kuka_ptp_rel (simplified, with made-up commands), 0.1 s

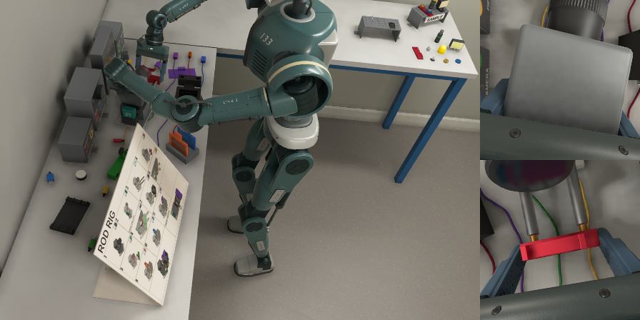R joints 49 62 -68 97 -91 56 -44, 465 -252 55, 16 44 -88, 94 -34 0, 85. L joints 71 -1 -78 51 -88 74 116, 519 -100 102, -15 -43 -89, -94 33 0, 82. Torso joints 494. Base. Camera 401 1108 1226, -15 -62 -77, -99 12 10

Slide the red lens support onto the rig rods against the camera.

R: PTP_REL {A1 0.25, A2 -0.55, A3 -0.09, A4 0.08, A5 -0.52, A6 0.18, A7 0.78}
R: GRIP(73.4)
L: PTP_REL {A1 -0.01, A2 0.05, A3 0.02, A4 0.01, A5 0.03, A6 0.00, A7 -0.05}
L: GRIP(69.8)
SET_base({forward -0.1, left -0.1, turn_left -0.04})
